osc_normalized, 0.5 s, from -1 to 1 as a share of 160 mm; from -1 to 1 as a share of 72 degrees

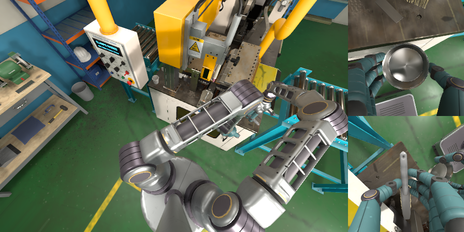R 822 -316 99, -6 -6 -100, -82 57 2, 16, tips 0 -27 232, 37 16 235, 0 17 234, -37 26 234. L 667 -197 -25, 44 -21 -87, -22 -97 11, 137, tips 0 85 231, 37 -77 234, 0 -81 234, -37 -67 234. Camera 36 26 1124, 41 22 -89, 47 -88 0

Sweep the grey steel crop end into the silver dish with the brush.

[-0.042, 0.015, -0.150, -0.003, 0.001, 0.003, 0.99, 0.000, 0.000, 0.000, 0.000, 0.000, 0.000, 0.000, 0.000, 0.000, 0.000, 0.000, 0.000, 0.000, 0.000, 0.000, 0.000, 0.000, 0.000, -0.21, 0.000, 0.000, 0.000, 0.000, 0.000, 0.000, 0.000, 0.000, 0.000, 0.000, 0.000, 0.000]
